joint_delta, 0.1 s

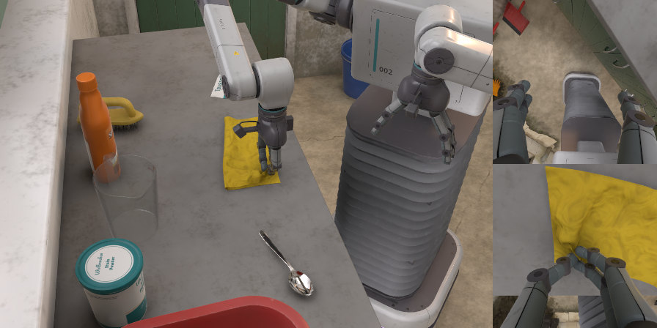R joints -43 139 48 105 -67 69 1, 512 -171 20, -1 -1 -100, -66 -75 1, 0, tips 0 -4 147, 12 9 148, -12 4 147. L joints 114 41 -80 109 -75 104 -19, 436 105 163, 0 0 -100, 0 -100 0, 126, tips 0 75 145, 12 -74 147, -12 -74 147. Torso joints 188. Camera 1333 311 843, -63 -42 -65, -55 83 -1

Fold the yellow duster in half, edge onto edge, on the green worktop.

R498503500497501499500500t500498499i500501498m500503500
